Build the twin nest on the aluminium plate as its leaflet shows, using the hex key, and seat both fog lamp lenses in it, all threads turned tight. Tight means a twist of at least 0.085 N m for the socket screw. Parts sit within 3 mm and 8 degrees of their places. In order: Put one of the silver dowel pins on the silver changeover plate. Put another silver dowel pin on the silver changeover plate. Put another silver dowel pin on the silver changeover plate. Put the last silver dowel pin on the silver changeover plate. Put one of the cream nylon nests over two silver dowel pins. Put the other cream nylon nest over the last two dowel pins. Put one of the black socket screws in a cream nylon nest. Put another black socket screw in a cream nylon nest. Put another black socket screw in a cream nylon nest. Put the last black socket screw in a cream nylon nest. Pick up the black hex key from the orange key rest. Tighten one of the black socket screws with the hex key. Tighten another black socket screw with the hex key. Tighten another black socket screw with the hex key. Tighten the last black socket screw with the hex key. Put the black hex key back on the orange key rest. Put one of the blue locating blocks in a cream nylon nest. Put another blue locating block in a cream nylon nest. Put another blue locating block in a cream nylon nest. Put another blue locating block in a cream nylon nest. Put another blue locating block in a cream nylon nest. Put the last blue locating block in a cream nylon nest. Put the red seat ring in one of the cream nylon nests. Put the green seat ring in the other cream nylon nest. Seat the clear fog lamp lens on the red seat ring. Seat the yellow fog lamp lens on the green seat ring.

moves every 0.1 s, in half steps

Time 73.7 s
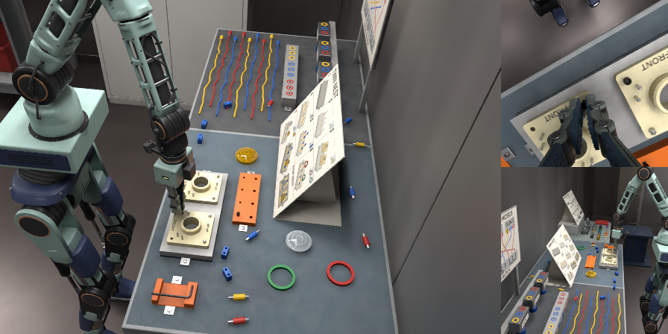C544 R465734449500600500533500594008e435585472

R500510500
R500508500500504500500
R502506501500530500500
R502506501500560500500
R502506501500580500500
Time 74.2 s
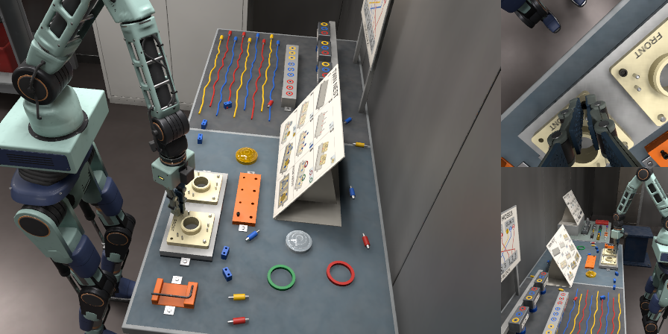C544 R465734448500600500560500580008e437586473

R502504501498584499500e517510535
R502500501498554499500
R502496501499520502500
hold
hold
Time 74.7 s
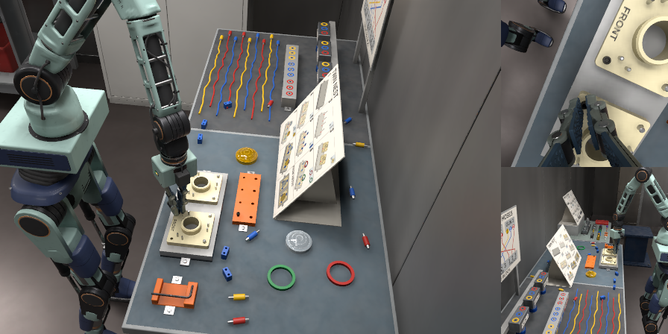C544 R465734448499600500582501557008e439587479

R502496501501500498511
hold
hold
hold
R500498500
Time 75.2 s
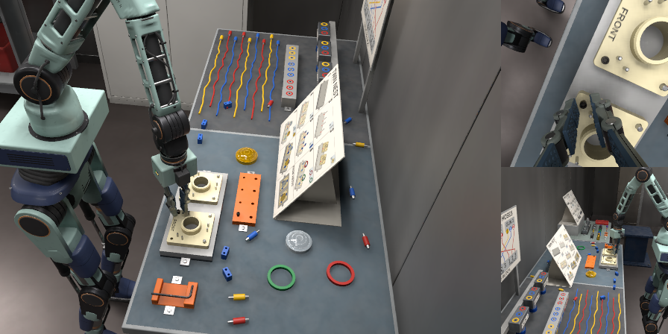C544 R466734449500600500582500557019e438586479

R500484500
R506468501500496500500
R526460503498478499500
R553462504500458500503
R575476505499434502500
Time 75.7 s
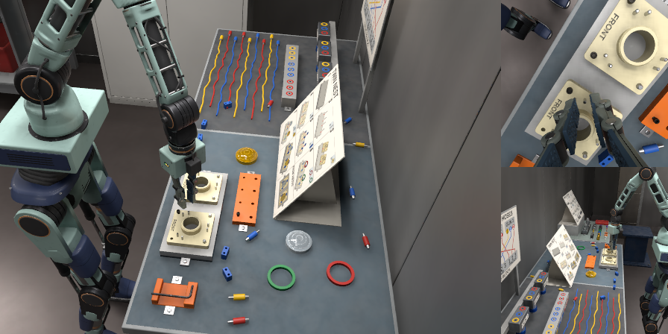C544 R474725449500600500568500574021e434583481

R587490507501418503500
R588502510502410501500
R586510509501408498500
R583520507501410498500
R578526507501416498500
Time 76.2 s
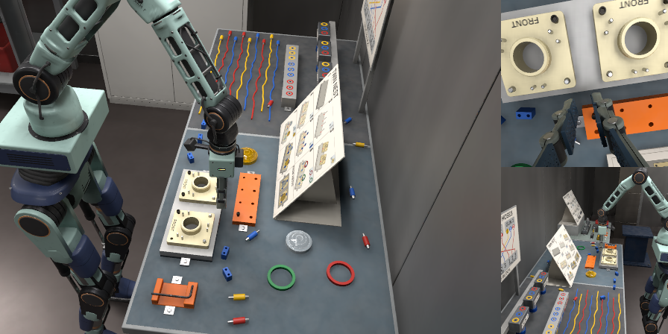C544 R497727452499600500491500600022e444591477

R565532506500432500500
R549536506501448498500
R528532504501470498500
R512526500501488498500
R504516500
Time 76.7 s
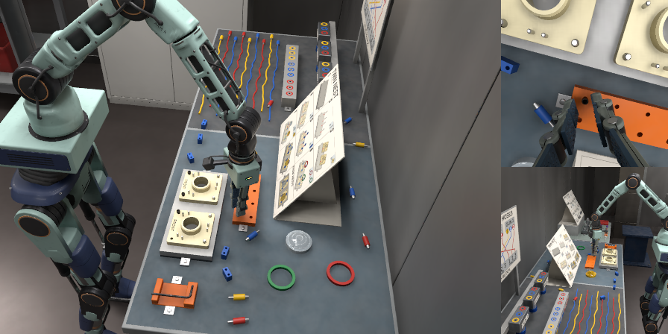C544 R506736453499600500458499591022e452600472

hold
hold
hold
hold
hold
R499508502
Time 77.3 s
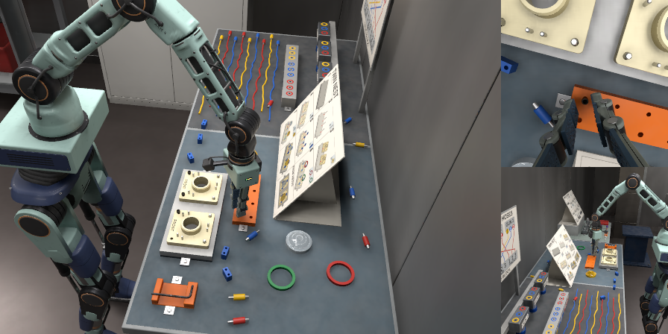C544 R506736453500600500458500591022e452600472

R499518502
R499520502
R500516500
R500508500
hold
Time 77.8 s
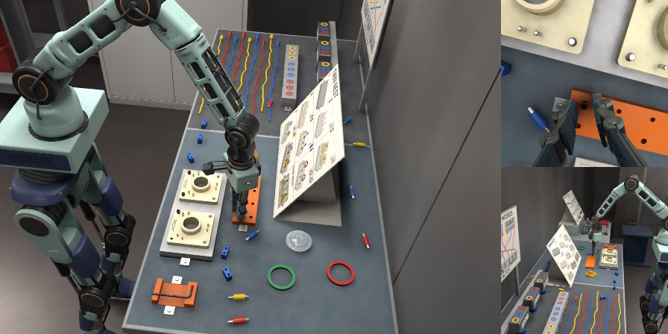C544 R506740453500600500459500591022e454602472

R500500500
R500500500500500500478
hold
hold
hold
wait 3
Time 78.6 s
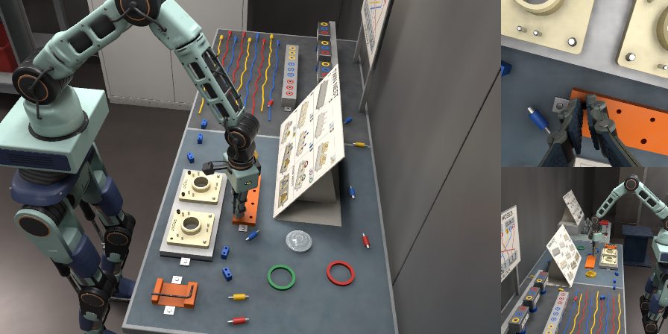C544 R506740453500600500459500591008e454602472

hold
hold
hold
R500486500
R498466499
R485444490500496500500
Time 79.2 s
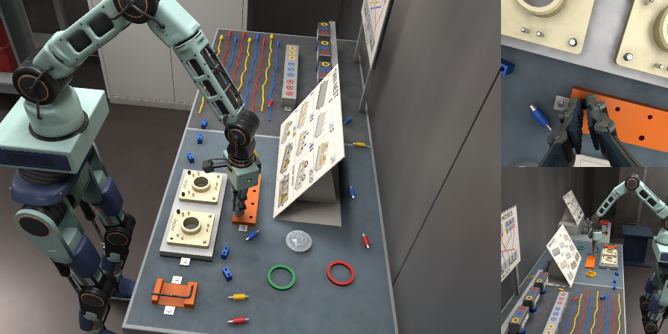C544 R506736453500600500458500591008e452600472

R464432478500492500500
R436432462500486500500
R413442447499480502500e429446484
R399456439501476503500e429452479
R395472438501474503500
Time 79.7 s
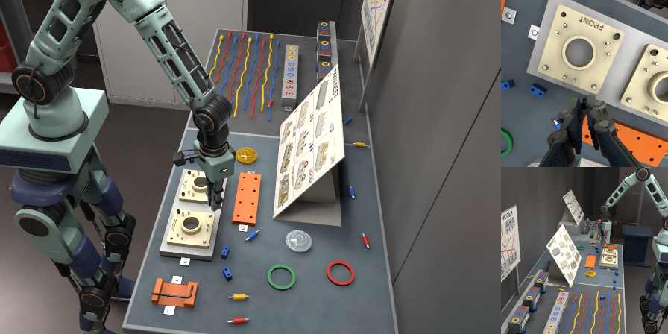C544 R487720442501600500445501584008e435585468

R399488439501476503500
R402502441501478503500
R421520452500482500500
R445534467500486500500
R472536485
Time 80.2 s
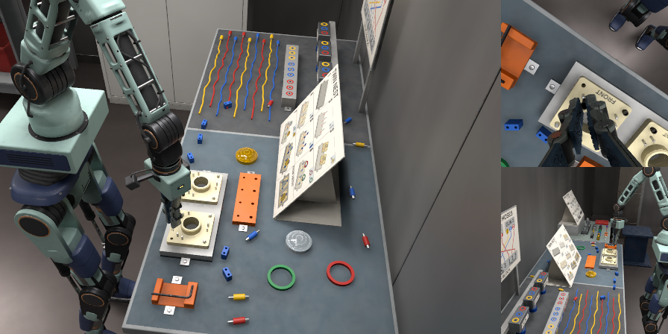C544 R465723428501600500430500572008e424582459

R489528494499498502500
R496516498
hold
hold
hold
R503502499
